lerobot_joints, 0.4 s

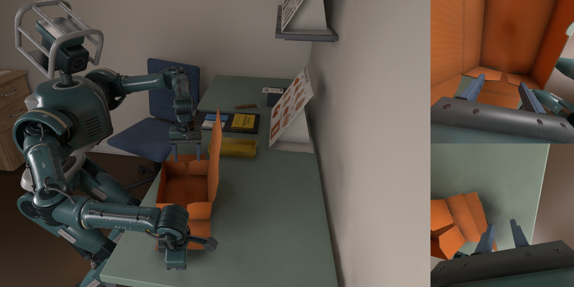R joints 80 56 -73 53 100 -99 -12, 521 -447 818, -6 34 -94, 15 -93 -35, 35. L joints 99 8 -92 83 98 -90 -6, 455 -34 867, 2 0 -100, -99 -15 -2, 73. Torso joints 245. Base. Camera 693 -1021 1506, -12 86 -50, 99 13 0
{"right_j1.pos": 80.3, "right_j2.pos": 56.0, "right_j3.pos": -72.8, "right_j4.pos": 52.7, "right_j5.pos": 100.1, "right_j6.pos": -98.6, "right_j7.pos": -11.6, "right_grip.pos": 31, "left_j1.pos": 98.9, "left_j2.pos": 7.8, "left_j3.pos": -91.8, "left_j4.pos": 82.9, "left_j5.pos": 97.8, "left_j6.pos": -90.2, "left_j7.pos": -6.4, "left_grip.pos": 66, "t1.pos": 245.5, "forward.pos": 0.0, "left.pos": 0.0, "turn_left.pos": 0.0}

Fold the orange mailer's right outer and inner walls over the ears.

{"right_j1.pos": 76.2, "right_j2.pos": 52.1, "right_j3.pos": -66.2, "right_j4.pos": 43.2, "right_j5.pos": 113.4, "right_j6.pos": -105.1, "right_j7.pos": -14.6, "right_grip.pos": 32, "left_j1.pos": 97.2, "left_j2.pos": 7.7, "left_j3.pos": -92.8, "left_j4.pos": 81.9, "left_j5.pos": 97.4, "left_j6.pos": -89.4, "left_j7.pos": -7.4, "left_grip.pos": 68, "t1.pos": 244.3, "forward.pos": -0.2, "left.pos": 0.1, "turn_left.pos": 0.0}
